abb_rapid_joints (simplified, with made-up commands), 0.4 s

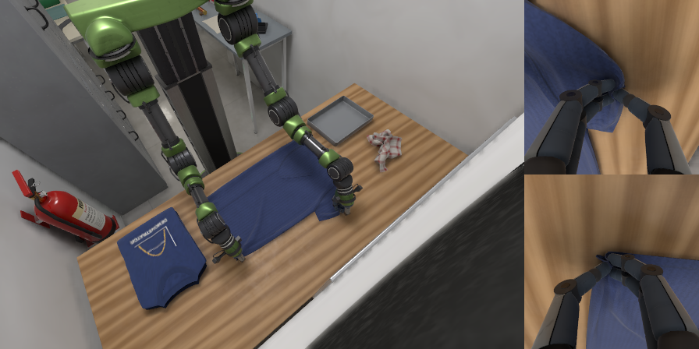R joints 6 18 82 12 -62 162, 647 -263 17, 0 0 -100, -98 -18 0, 0, tips 0 -9 144, 12 3 145, -12 3 146. L joints 1 39 49 11 -49 163, 759 215 21, 0 -1 -100, 98 -21 0, 0, tips 0 10 144, 12 -3 145, -12 -2 147. Torso joints 620. Base. Camera 960 -251 1049, -46 25 -85, 59 81 -8
T_ROB_R: MoveAbsJ [6.2,18.3,82.0,11.8,-61.8,161.5], v10, fine, tool0;
T_ROB_R: g_MoveTo 0.0;
T_ROB_R: Set_thumb [0.0,-8.6,144.2];
T_ROB_R: Set_index [11.5,3.1,145.5];
T_ROB_R: Set_middle [-11.5,3.0,145.7];
T_ROB_L: MoveAbsJ [1.0,39.3,48.6,11.3,-49.1,162.8], v10, fine, tool0;
T_ROB_L: g_MoveTo 0.0;
T_ROB_L: Set_thumb [0.0,10.0,144.0];
T_ROB_L: Set_index [11.5,-3.4,145.2];
T_ROB_L: Set_middle [-11.5,-2.0,146.6];
Set_torso [620.0];
Set_base [0.0,0.0,0.0];

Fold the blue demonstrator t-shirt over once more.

T_ROB_R: MoveAbsJ [6.3,17.3,84.8,11.7,-62.9,161.9], v30, fine, tool0;
T_ROB_R: Set_thumb [0.0,17.4,128.3];
T_ROB_R: Set_index [11.5,-17.9,133.4];
T_ROB_R: Set_middle [-11.5,-18.5,133.4];
T_ROB_L: MoveAbsJ [1.1,36.1,60.4,10.2,-57.1,164.5], v150, fine, tool0;
T_ROB_L: Set_thumb [0.0,-17.3,127.6];
T_ROB_L: Set_index [11.5,17.3,133.4];
T_ROB_L: Set_middle [-11.5,22.1,132.4];
Set_base [0.2,-0.1,0.0];
